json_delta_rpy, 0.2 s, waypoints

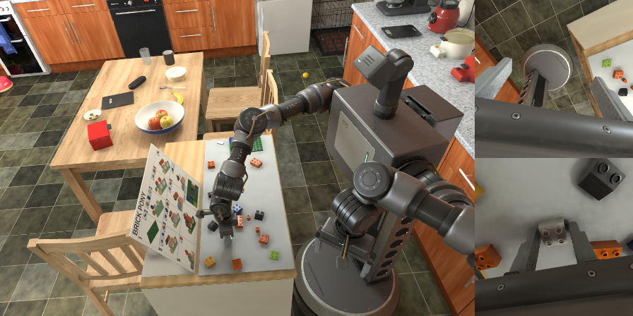R 595 9 30, 1 0 -100, -12 -99 0, 41. L 351 340 302, 0 0 -100, 64 -77 0, 110. Base. Camera 649 686 1078, -13 -71 -69, -96 26 -8

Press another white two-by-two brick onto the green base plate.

{"right": {"position": {"x": -0.1, "y": -0.1, "z": -0.2}}, "left": {"position": {"x": -0.1, "y": -0.5, "z": 0.2}}}
